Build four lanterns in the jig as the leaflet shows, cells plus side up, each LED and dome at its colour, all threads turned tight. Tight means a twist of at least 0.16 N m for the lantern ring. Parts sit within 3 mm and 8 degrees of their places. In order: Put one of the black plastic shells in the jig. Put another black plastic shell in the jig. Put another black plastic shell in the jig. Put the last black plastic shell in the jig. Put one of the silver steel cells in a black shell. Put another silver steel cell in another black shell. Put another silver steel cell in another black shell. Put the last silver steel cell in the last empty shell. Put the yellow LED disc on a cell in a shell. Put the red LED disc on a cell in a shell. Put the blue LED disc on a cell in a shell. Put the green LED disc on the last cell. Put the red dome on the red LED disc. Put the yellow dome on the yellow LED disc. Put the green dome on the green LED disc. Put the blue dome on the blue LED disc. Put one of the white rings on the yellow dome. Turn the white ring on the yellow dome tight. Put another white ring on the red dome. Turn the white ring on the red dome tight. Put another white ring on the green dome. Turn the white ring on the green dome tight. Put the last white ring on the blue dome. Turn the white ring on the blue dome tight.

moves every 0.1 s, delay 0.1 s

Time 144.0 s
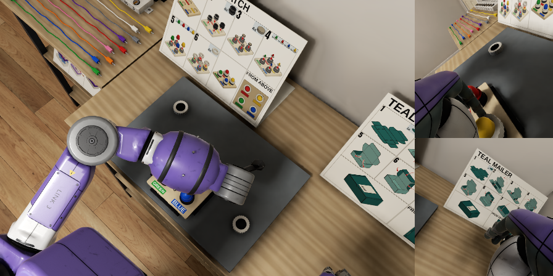C565 R544679256500600500577500563096t515488623i521606624m504606625r487607622e539665174 L497730330499600500561501420024t515480624i515428625m507456570r490459562e443662325

L500500501500543500500m500500497r500500497e473491511
L500500501500549500500
L500500500500551500500m500500497r500499497
L500500500500551500500e455510519
L500500500500551500500m500500497r500499498
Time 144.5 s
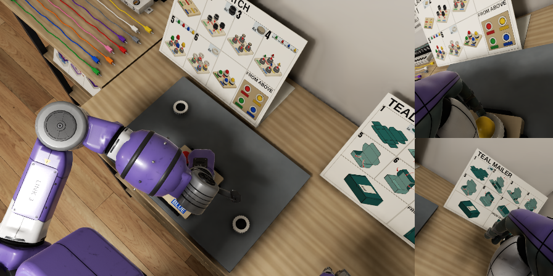C565 R544679256500600500577500563096t515488623i521606624m504606625r487607622e539665174 L497730330499600501479501402024t515480624i515428625m507456566r490458557e425661333

L500500500499551500500
L500501500499552500500e452512510
L500501500499551499500t501484497m500499499r500499499
L500500500499548499500
L500500500499545500500e477509502
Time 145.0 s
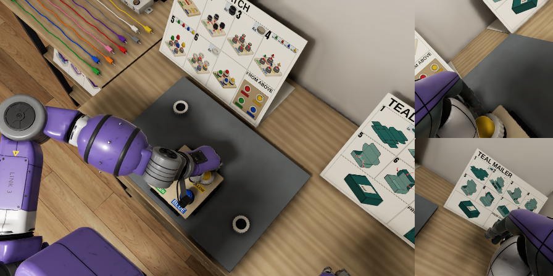C565 R544679256500600500577500563096t515488623i521606624m504606625r487607622e539665174 L497730330499600501410500457024t515480624i515427625m507455563r490457556e403668338

L500501500499542500500
L500501500499541500500e496506501
L500501500499541500500
L500500500500541500500
L500501500500544500500
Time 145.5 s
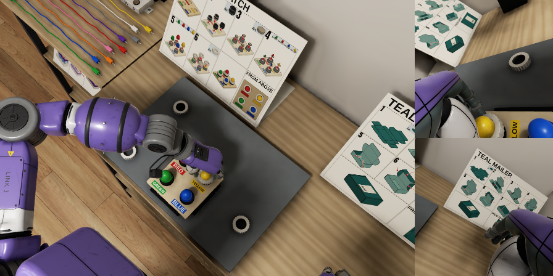C565 R544679256500600500577500563096t515488623i521606624m504606625r487607622e539665174 L497730330500600501404499529024t516480624i515428625m507455563r490457556e402672339

L500501500500548500500e526515502
L500501500499547500500
L500500499499537500500
L500500499500527500500
L500500500500522500500e521501497
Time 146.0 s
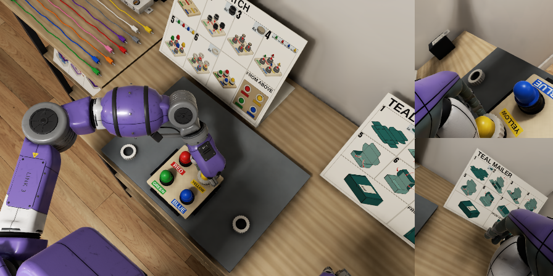C565 R544679256500600500577500563096t515488623i521606624m504606625r487607622e539665174 L497730330500600500446500584024t516480624i515428625m507455563r490457556e415679339

L500501500500521500500
L500501500500522500500
L500500500501522500500
L500500500501522500500t498483497
L500501499500520501500
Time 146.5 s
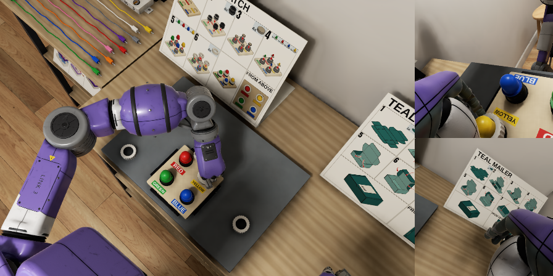C565 R544679256500600500577500563096t515488623i521606624m504606625r487607622e539665174 L497730330501600500482500598024t518480624i514428625m507455563r490457556e426680337

L500500500500493500500
hold
Lt496483497
hold
hold
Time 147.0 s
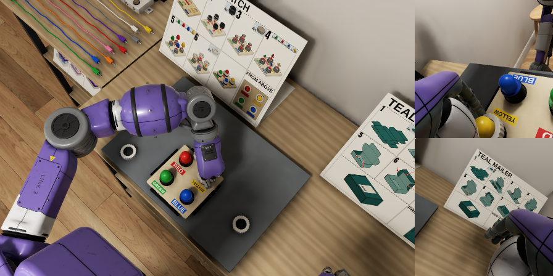C565 R544679256500600500577500563096t515488623i521606624m504606625r487607622e539665174 L497730330501600500476500597024t515480625i515428625m507455563r490457556e424680337

hold
L500500500500505500500
L500500500500510500500e511497497
L500500500500513500500
L500500500500513500500
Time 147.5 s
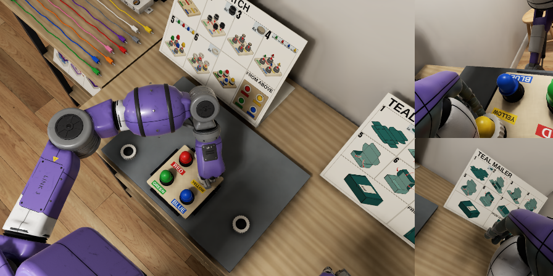C565 R544679256500600500577500563096t515488623i521606624m504606625r487607622e539665174 L497730330501600500487500599024t517480625i514428625m507455563r490457556e427680336

L500500500500509500500
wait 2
Lt496488498i502513498
Lt499496499i501504499
Lt500501500i500499500
Lt500501500i500499500
Lt499502500i500499500
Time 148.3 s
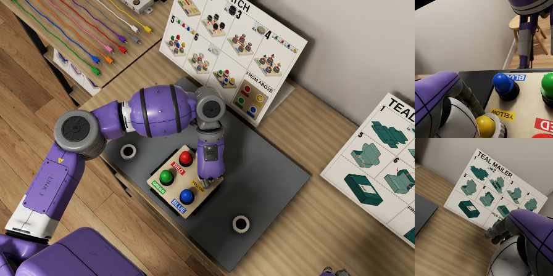C565 R544679256500600500577500563096t515488623i521606624m504606625r487607622e539665174 L497730330501600500494500600026t519481625i514426625m507455563r490457556e430680336

L500499500t499502500i500498500
L500498500t499506500i500495500m500500502r500501502
L500496500t498509500i501491500m500501505r500501505
L500487500t498507500m500500506r500501505
L499476501500498500500m500500506r500501506
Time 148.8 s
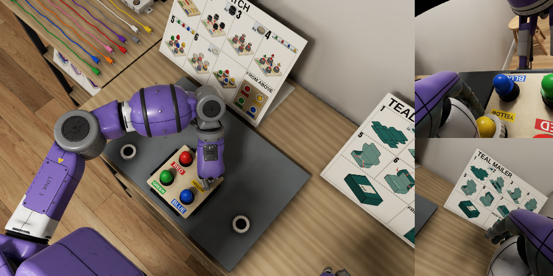C565 R544679256500600500577500563096t515488623i521606624m504606625r487607622e539665174 L497729330501600500495500600038t517489625i514418625m507456567r490458559e430679335

L497470509500490500500m499500505r500501505
L493472520500480500500t499500499m499501504r500501504e482487504
L489482534499470500500m500501503e473489506
L485493544499464500500t499500500
L483501549500462501500
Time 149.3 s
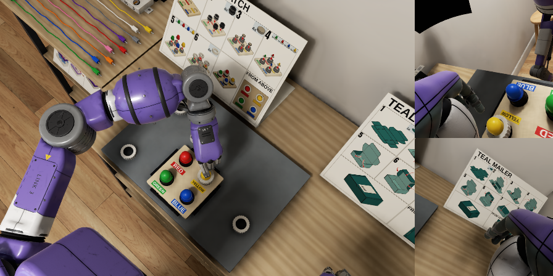C565 R544680255500600500577500563096t515488623i521606624m504606625r487607622e539665174 L494717340501600500463501593040t515491624i515416625m506457574r490460565e419674338

L483503550500461501500
L483506549500461500500
L483508549501461500500e471500502
L483510548501462500500
L484512547501463500500
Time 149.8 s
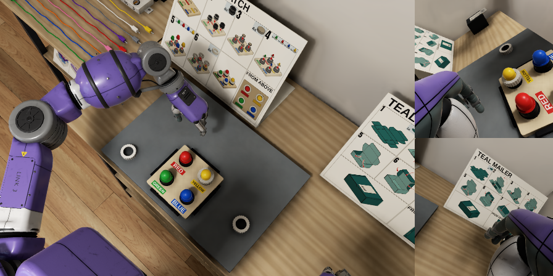C565 R544679256500600500577500563096t515488623i521606624m504606625r487607622e539665174 L485719366500600500411500547040t515491625i515416625m506457574r490460566e404675339

L485518544500462500500
L487523540501462500500
L491525527501465500500e484501499
L495522514501471500500
L499514505501483500500
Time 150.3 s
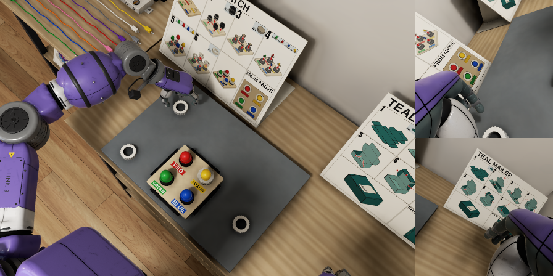C565 R544679256500600500577500563096t515488623i521606624m504606625r487607622e539665174 L478730385500600499401499483040t515491625i515416625m506457574r490460566e395677339

L500506501
hold
hold
L500503500t500498500i500503500
L500507500500500500500t500496500i500505500
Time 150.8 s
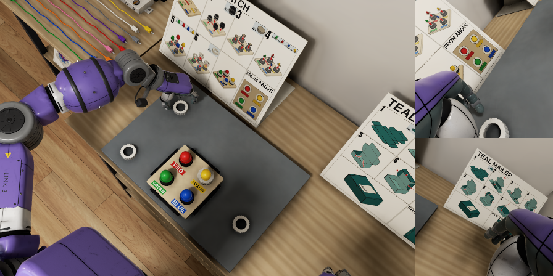C565 R544679256500600500577500563096t515488623i521606624m504606625r487607622e539665174 L478732386500600500404500474040t515491625i515416625m506457574r490460566e395677339

L500509500i500505500
L500509500t500496500i500505500
L500506500t500497500i500505500
L500504500t500497500i500505500
Lt500496500i500505500
